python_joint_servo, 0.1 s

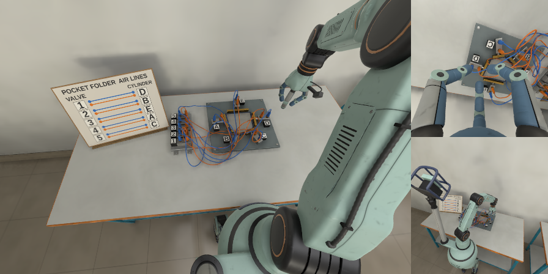R joints 21 28 94 2 58 -100, 472 -182 1038, -6 3 -100, 22 98 2, 33, tips 0 -24 147, 21 12 146, -21 12 146. Torso joints 315. Base. Head -5 60. Camera 35 204 1551, 50 -4 -86, -9 -100 0
arm.servo_j([0.373, 0.485, 1.641, 0.042, 1.010, -1.750])
arm.gripper.move(0.033)
arm.move_thumb(0.000, -0.024, 0.147)
arm.move_index(0.021, 0.012, 0.146)
arm.move_middle(-0.021, 0.012, 0.146)
torso.move(0.315)
base.move(0.000, 0.000, 0.000)
head.move(-0.087, 1.046)

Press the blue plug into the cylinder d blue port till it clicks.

arm.servo_j([0.406, 0.405, 1.810, 0.035, 0.982, -1.745])
arm.move_thumb(0.000, -0.025, 0.147)
arm.move_index(0.022, 0.013, 0.146)
arm.move_middle(-0.022, 0.013, 0.147)
